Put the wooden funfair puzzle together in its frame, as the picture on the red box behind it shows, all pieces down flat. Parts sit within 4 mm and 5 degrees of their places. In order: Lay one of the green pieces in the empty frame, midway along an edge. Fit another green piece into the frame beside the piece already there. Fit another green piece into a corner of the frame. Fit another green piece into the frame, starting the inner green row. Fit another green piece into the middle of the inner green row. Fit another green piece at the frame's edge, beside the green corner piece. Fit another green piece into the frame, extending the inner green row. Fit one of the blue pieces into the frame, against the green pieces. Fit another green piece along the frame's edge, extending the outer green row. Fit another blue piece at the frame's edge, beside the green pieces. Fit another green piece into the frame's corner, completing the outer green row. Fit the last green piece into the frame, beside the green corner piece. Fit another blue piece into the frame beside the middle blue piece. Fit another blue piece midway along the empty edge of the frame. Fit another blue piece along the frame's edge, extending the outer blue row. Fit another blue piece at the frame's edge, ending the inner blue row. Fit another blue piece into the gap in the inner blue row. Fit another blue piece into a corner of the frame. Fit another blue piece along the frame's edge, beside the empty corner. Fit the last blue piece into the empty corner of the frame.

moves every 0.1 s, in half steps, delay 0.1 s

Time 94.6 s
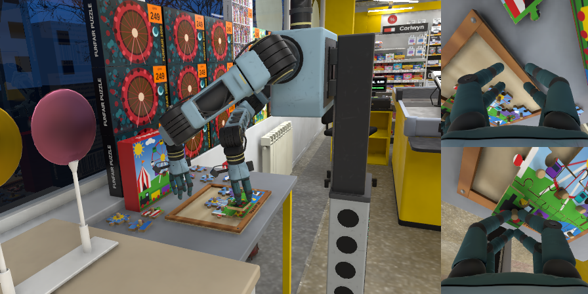C514 R509607505515599503486499599007t519489630i519512631m481504630r481493630e525536574 L453609532507600503459500591032t518524631i519476631m481476631r481524631e469532460

R477506460497496504500 L405504454498538505500
R490506483499498503500 L437510470500526504500
R497506495 L464514484
R500504500 L483514492499506503500
hold
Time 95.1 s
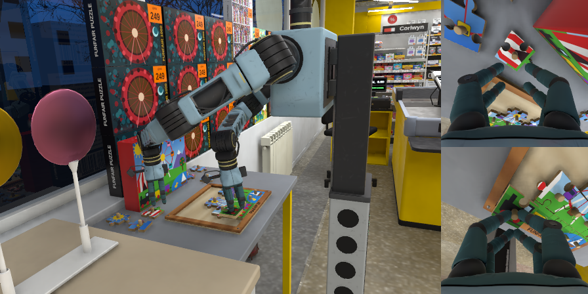C514 R504608496514599503483500598007t519489630i519512631m481504630r481493630e522536564 L435611523506600501481500598032t518524631i519476631m481476631r481524631e467529460

R501502502 L500506500
hold
hold
R503500501
hold
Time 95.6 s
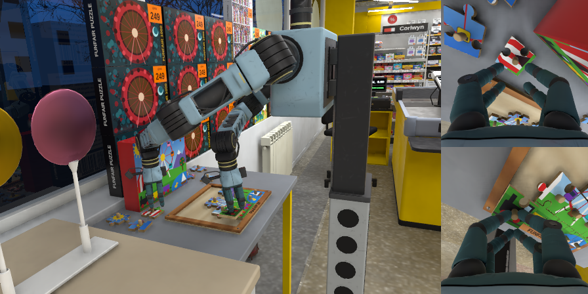C514 R503609496514599503483500598007t519489630i519512631m481504630r481493630e523536564 L434612523505600501482500598032t518524631i519476631m481476631r481524631e468529461

hold
hold
hold
R504498505 L505498502
hold
hold
hold
R503500501 L503498501
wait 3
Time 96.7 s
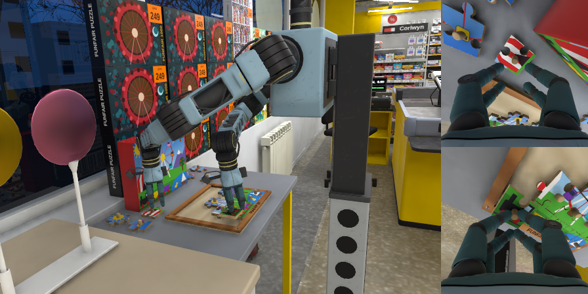C514 R504609497514599503483500598007t519489630i519512631m481504630r481493630e523536564 L434612523505600501482500598032t518524631i519476631m481476631r481524631e468529461

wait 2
R502512499 L503510501t500494500i500506500m500504500r500496500
R502524499500498500500 L503522501
R502530499 L503532501t500494500
R503528501 L502534499t500494500i500506500m500504501r500496501
R503524501 L502526499t500494500i500506500m500504501r500496501
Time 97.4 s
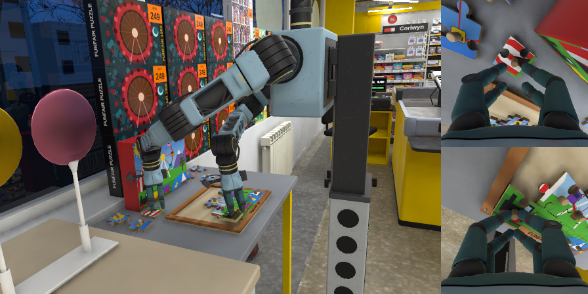C514 R504612496514599503482500598007t519489630i519512631m481504630r481493630e523537563 L434616523505600501482500598020t518518631i519481631m481479631r481521631e469530463

R503520501 L502516499t500494500i500506500m500504500r500495500
R503518501 L503508501t500494500i500506500m500506500r500494500
R503516501 Lt500494500i500506500m500506500r500494500
Lt500499500i500501500m500506500r500494500
R501506502 Lm500506500r500494500
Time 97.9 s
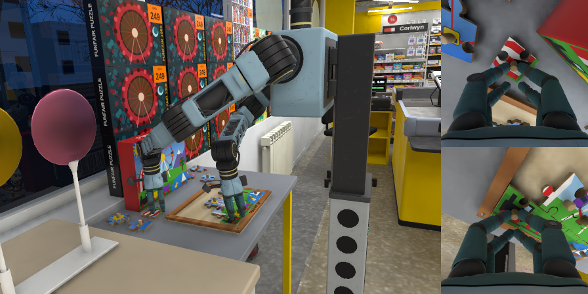C514 R504616496514599503482500598007t519489630i519512631m481504630r481493630e524538562 L434619523505600501482500598008t518511632i519487632m481486631r481513631e470532465

Lm500506500r500494500
Lt500500499m500506500r500494500
R503500501 Lm500506500r500495500
Lt500495499i500507498m500504498r500496498
Lt500491497i500512496m500508495r500492495
Lt500489496i500515494m500511493r500488493
